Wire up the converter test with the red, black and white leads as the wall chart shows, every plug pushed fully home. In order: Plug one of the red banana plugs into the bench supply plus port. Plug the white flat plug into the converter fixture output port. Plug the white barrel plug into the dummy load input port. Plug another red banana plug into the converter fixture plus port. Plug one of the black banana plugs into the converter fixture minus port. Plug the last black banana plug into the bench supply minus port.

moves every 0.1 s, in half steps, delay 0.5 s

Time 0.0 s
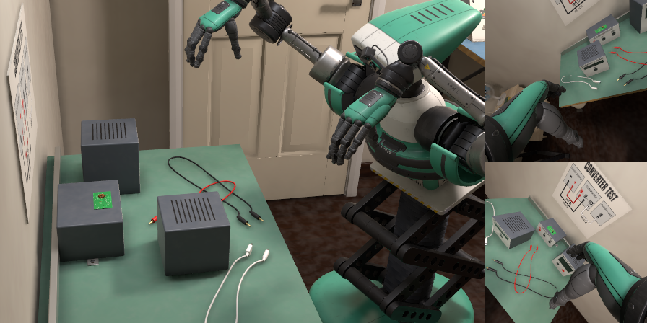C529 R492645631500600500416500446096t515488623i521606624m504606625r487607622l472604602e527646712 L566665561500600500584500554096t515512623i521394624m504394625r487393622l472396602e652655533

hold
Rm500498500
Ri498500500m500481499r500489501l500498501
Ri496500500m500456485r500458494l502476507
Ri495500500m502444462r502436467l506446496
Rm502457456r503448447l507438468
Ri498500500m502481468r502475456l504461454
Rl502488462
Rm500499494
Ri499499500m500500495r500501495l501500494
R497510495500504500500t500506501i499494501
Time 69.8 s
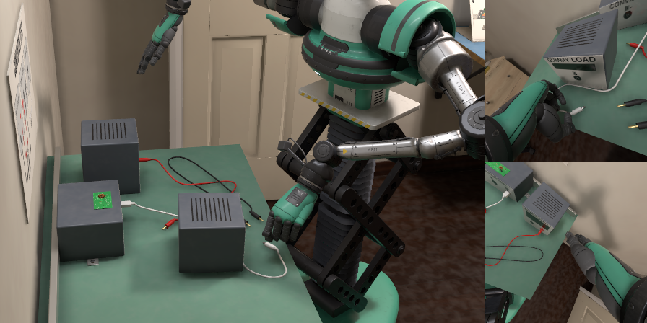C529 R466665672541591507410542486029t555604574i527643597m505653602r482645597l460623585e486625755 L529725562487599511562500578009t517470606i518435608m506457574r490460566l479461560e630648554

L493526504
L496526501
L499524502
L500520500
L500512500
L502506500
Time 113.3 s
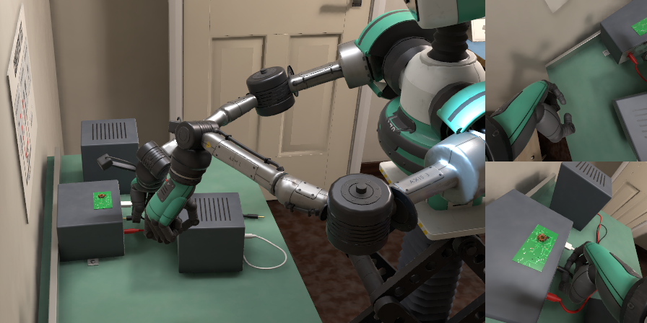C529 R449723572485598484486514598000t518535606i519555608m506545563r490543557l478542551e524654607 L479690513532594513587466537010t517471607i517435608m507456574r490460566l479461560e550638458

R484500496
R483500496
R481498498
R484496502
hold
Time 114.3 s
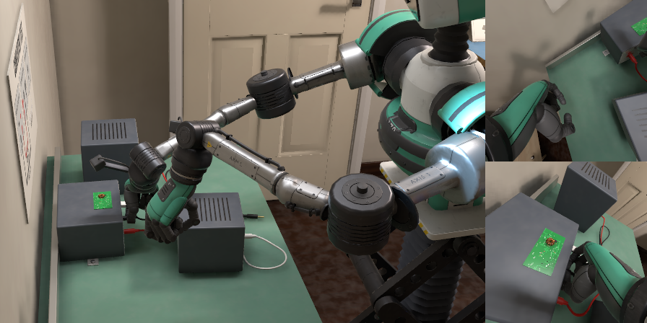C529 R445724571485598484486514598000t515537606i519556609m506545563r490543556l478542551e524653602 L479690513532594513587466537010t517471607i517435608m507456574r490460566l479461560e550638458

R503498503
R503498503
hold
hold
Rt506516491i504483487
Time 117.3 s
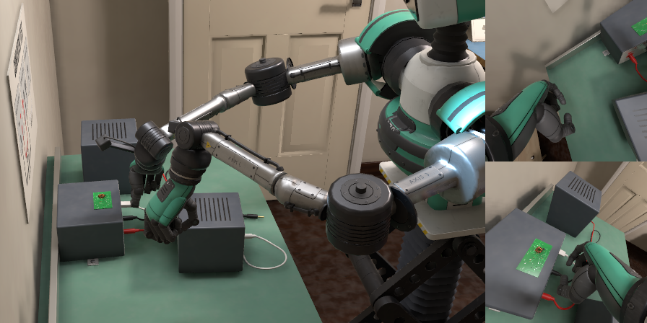C529 R448710572485597484486514598011t518529607i517565608m506544574r490540566l478539560e522649612 L478690513532594513587466537010t517471607i517435608m507456574r490460566l479461560e550638458

R504466501e498476507
R504482501
hold
R500498500
hold
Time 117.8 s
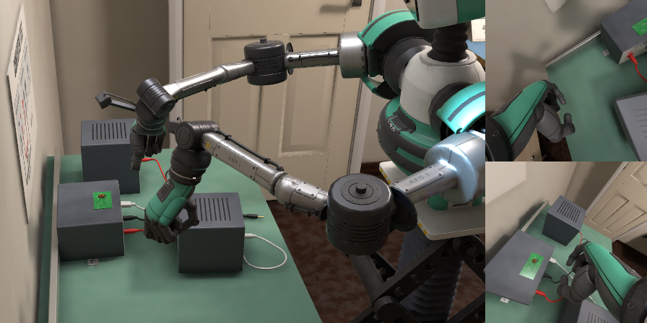C529 R449688573485597484486514598011t518529607i517565608m506544574r490540566l478539560e520639616 L478690513532594513587466537010t517471607i517435608m507456574r490460566l479461560e550638458

R502500500500502500500i500499500
R509500502500514498500t500501500e498492492
R517502504501528498500e497484486
R524504504503542497500e495476479
R531506507505552495500e493474471
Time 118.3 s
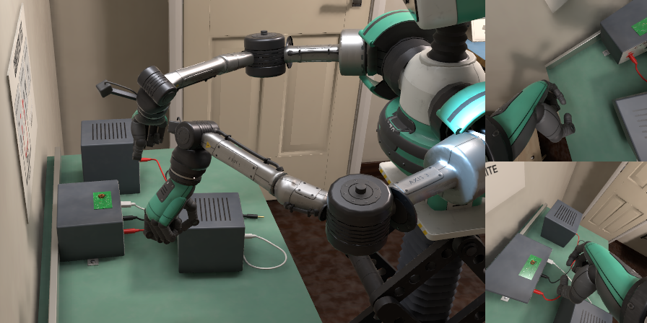C529 R450682573485598484486514598011t518529607i517565608m506544574r490540566l478539560e520636617 L478690513532594513587466537010t517471607i517435608m507456574r490460566l479461560e550638458

R535504508507560494500e494474467
R537504509507566494500e496474466
R537504509506568492500e498472466
R537504509506568492500e501468469
R538506511504568493500e499476480
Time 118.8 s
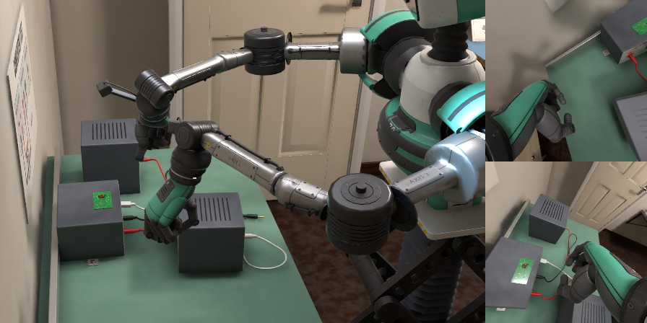C529 R454683574484598489510513599010t518529607i518565608m506544574r490540566l478539560e519633615 L479690513532594513586466537010t517471607i517435608m507456574r490460566l479461560e550638458

R540506511505568495500e500486492
R542510512505568495500e500496508
R545510514503568495500
R549514517501568496500
R554516518501568496500
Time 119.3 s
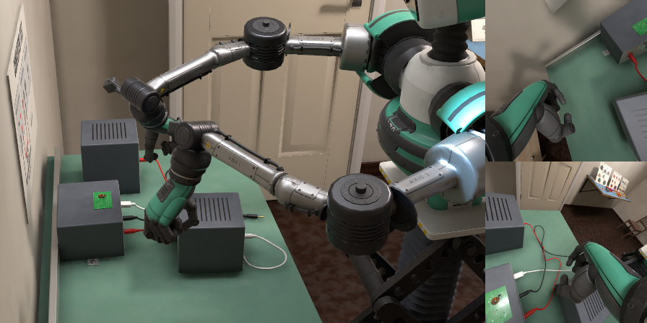C529 R464685577487599505566505575009t518529607i518565608m506544574r490540566l478539560e518626606 L478690513532594513587466537010t517471607i517435608m507456574r490460566l479461560e550638458

R556518519499568496500
R559518521498568499500
R561520520498568499500
R561520520500568498500
R559518522500570498500e544500594
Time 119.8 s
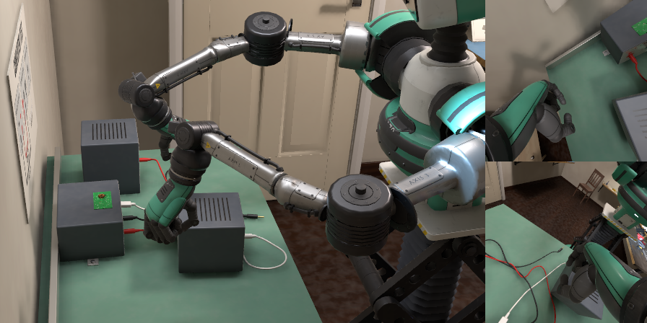C529 R477688581496599514598501521009t518529607i518565608m506544574r490540566l478539560e519625612 L478690513532594513587466537010t517471607i517435608m507456574r490460566l479461560e550638458

R559520522500570498500
R559524521498568499500
R558530519498568499500
R552542518500568500500
R546558518500568500500
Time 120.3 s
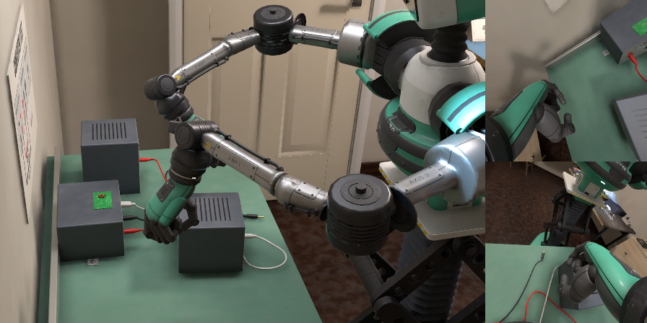C529 R493693586506599514591500460009t518529607i518565608m506544574r490540566l478539560e525627636 L478690513532594513587466537010t517471607i517435608m507456574r490460566l479461560e550638458

R538576513500568498500
R532584511500566498500
R525580510500554500500
R518568508500544502500
R514550505499532502500
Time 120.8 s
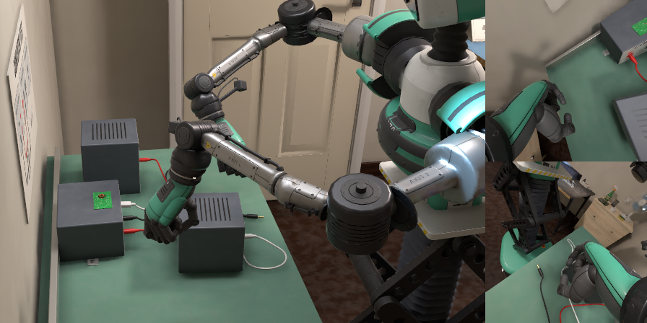C529 R508702591514599508549500413009t518529607i518565608m506544574r490540566l478539560e541628659 L478690513532594513587466537010t517471607i517435608m507456574r490460566l479461560e550638458

R509534504499522502500
R505518503
hold
R500500500500500500500
hold
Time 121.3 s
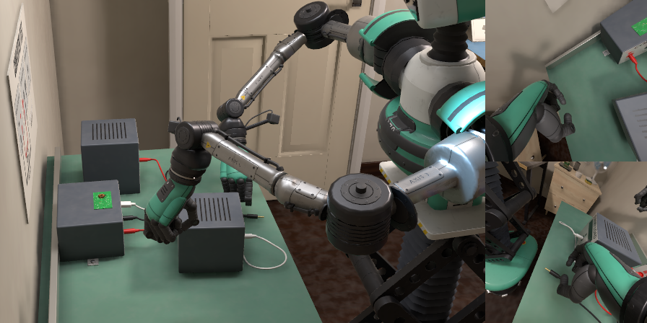C529 R515722593518598500500500400009t518529607i518565608m506544574r490540566l478539560e554633668 L478690513532594513587466537010t517471607i517435608m507456574r490460566l479461560e550638458

R500500500
R500510498
R500522498500498502500
R500530498
R500532498
R500528498
R500520500
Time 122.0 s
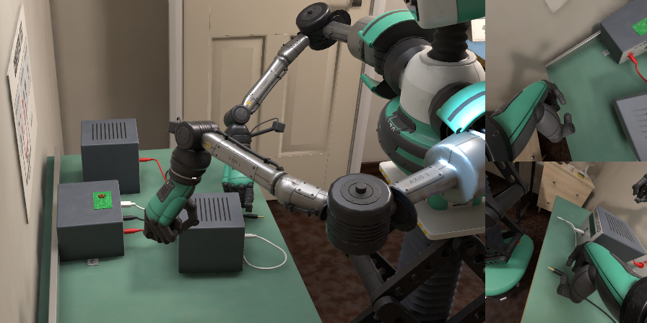C529 R516725593517598498493499400009t518529607i518565608m506544574r490540566l478539560e556634669 L478690513532594513587466537010t517471607i517435608m507456574r490460566l479461560e550638458

Re490498494
hold
hold
hold
hold
